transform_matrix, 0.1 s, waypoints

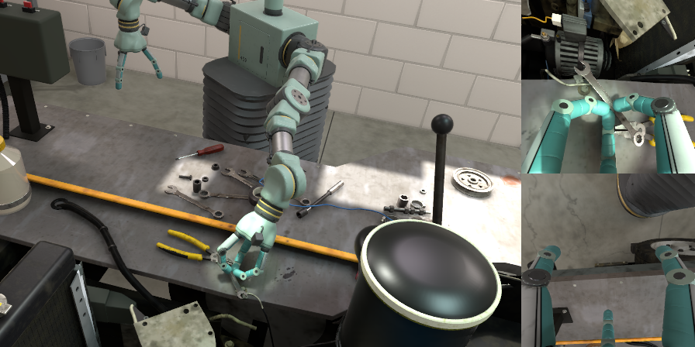R 508 -106 123, 0 0 -100, 0 100 0, 142, tips 0 -82 147, 71 41 147, -71 41 147. L 686 641 -7, 62 7 -78, 74 -38 55, 4, tips 0 16 133, 6 -4 132, -7 -3 132. Camera 1146 1161 796, -56 -57 -60, -75 65 9
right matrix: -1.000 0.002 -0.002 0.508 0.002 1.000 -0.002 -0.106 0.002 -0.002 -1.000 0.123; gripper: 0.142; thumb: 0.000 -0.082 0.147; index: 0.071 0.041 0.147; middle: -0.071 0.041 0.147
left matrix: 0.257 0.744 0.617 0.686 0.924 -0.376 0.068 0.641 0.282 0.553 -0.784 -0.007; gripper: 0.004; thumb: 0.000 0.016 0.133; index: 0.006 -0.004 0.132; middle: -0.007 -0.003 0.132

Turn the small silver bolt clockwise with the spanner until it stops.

right matrix: -1.000 0.002 -0.002 0.508 0.002 1.000 -0.002 -0.106 0.002 -0.002 -1.000 0.122
left matrix: 0.264 0.739 0.619 0.700 0.924 -0.378 0.057 0.627 0.276 0.557 -0.783 -0.007; gripper: 0.000; thumb: 0.000 0.013 0.131; index: 0.003 -0.002 0.130; middle: -0.003 -0.002 0.129
